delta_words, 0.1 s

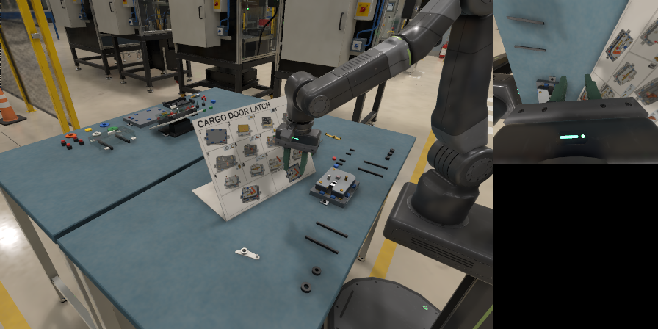R 144 406 661, 2 100 5, -91 0 41, 34. Base. Camera 553, 1 52 86, 100 -2 0

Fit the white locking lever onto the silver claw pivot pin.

R left 37 down 14 near 51 tipnear 1 ccw 1 tipleft 1 close 3 B500500500
